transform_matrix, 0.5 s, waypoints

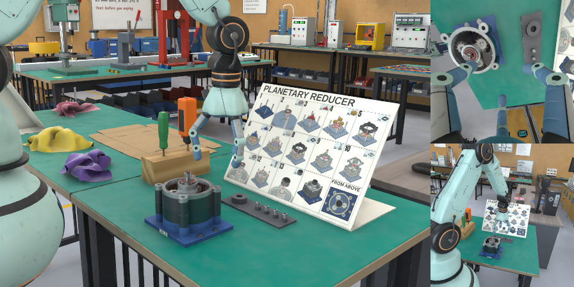R 418 -173 165, -1 1 -100, 73 -69 -1, 85, tips 0 -56 147, 42 24 147, -41 23 147. Base. Camera -205 -858 452, 63 73 -27, 75 -66 0
matrix: 0.689 0.725 -0.006 0.418 0.725 -0.689 0.009 -0.173 0.002 -0.011 -1.000 0.165; gripper: 0.085; thumb: 0.000 -0.056 0.147; index: 0.042 0.024 0.147; middle: -0.041 0.023 0.147
base: 0.000 0.000 0.000

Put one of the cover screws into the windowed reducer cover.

matrix: 0.628 0.778 -0.004 0.486 0.778 -0.628 0.000 -0.232 -0.003 -0.003 -1.000 0.135; gripper: 0.043; thumb: 0.000 -0.036 0.147; index: 0.022 0.013 0.147; middle: -0.021 0.012 0.147
base: 0.001 0.000 0.000
